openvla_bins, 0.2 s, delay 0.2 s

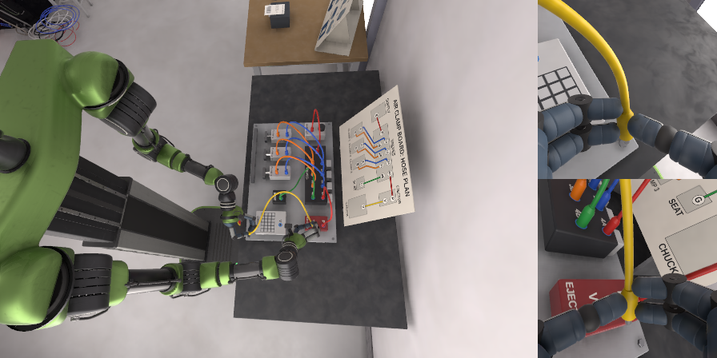R 176 179 1084, 70 -50 51, 59 0 -81, 4, tips 0 -9 127, 12 12 131, -12 13 132. L -78 227 1117, 58 71 39, -64 70 -33, 4, tips 0 9 127, 12 -12 131, -12 -12 132. Base. Camera 2014, -11 -33 -94

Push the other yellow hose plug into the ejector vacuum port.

128 127 125 158 113 145 0 128 128 128 128 128 128 128 128 128 152 118 123 124 150 111 0 128 128 128 128 129 128 128 129 127 128 128 128
